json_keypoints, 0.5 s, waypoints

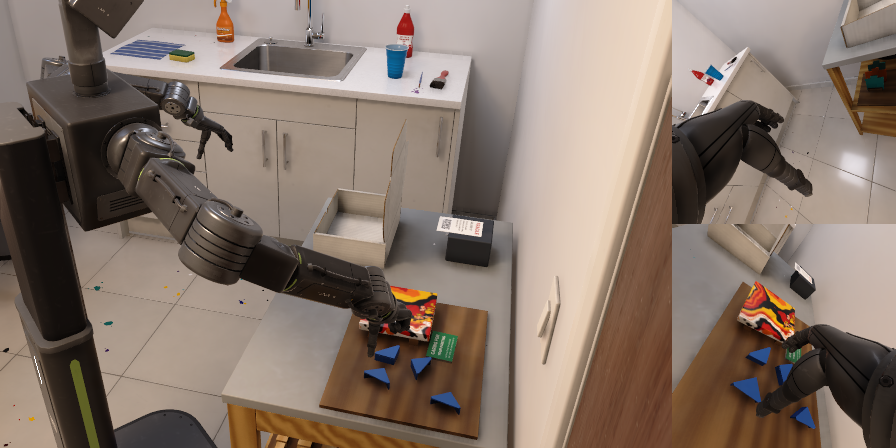R 370 -514 934, 0 0 -100, 94 35 0, 81, tips 13 -8 104, 20 84 105, 5 87 105, -8 34 55, -18 33 50. L 466 352 973, 0 0 -100, -100 0 0, 81, tips 13 10 103, 18 -89 104, 3 -90 105, -11 -90 102, -24 -88 86. Base. Camera -294 -1221 1763, 52 68 -51, 80 -60 2
{"right": {"points": [369.7, -514.4, 1053.9, 323.0, -532.1, 933.7, 417.2, -496.6, 934.0], "thumb": [12.8, -8.1, 103.9], "index": [19.6, 83.6, 105.4], "middle": [5.4, 87.1, 105.3], "ring": [-8.5, 33.8, 55.4], "little": [-18.3, 32.6, 50.3]}, "left": {"points": [465.9, 351.8, 1093.2, 415.3, 351.7, 973.3, 515.9, 351.7, 973.1], "thumb": [12.7, 10.4, 103.3], "index": [17.7, -89.1, 104.2], "middle": [3.4, -89.5, 105.2], "ring": [-10.5, -90.1, 102.1], "little": [-23.6, -87.9, 85.7]}, "base": [0.0, 0.0, 0.000]}

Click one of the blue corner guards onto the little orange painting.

{"right": {"points": [363.9, -518.2, 1019.2, 332.5, -530.3, 899.1, 396.2, -506.2, 899.3], "thumb": [12.8, 6.9, 104.8], "index": [19.6, 67.9, 105.4], "middle": [5.4, 70.4, 105.3], "ring": [-8.5, 33.8, 55.1], "little": [-18.1, 32.6, 50.2]}, "left": {"points": [465.8, 351.7, 1093.2, 415.4, 351.6, 973.3, 516.0, 351.6, 973.2]}}
